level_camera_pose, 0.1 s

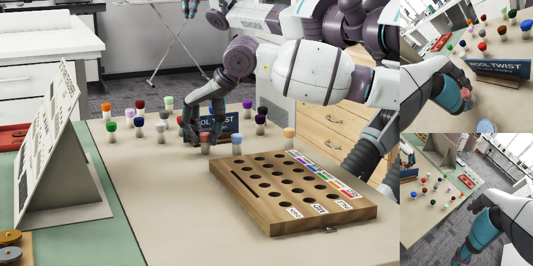R 20 210 2045, 0 100 0, -83 0 -55, 119, tips 21 -14 152, 30 130 154, 6 130 155. L -2 469 1455, 0 100 0, 89 0 -46, 19, tips 22 -38 154, 34 -76 155, 9 -78 154. Base. Camera 1366, -1 30 95, 100 4 0
R505552761500600500417500445119t500500500i500500500m500500500 L500617614500600500589500454019t500500500i500500500m500500500 B500500500

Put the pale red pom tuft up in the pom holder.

L500617614500600500589500454017t499500500m500504500
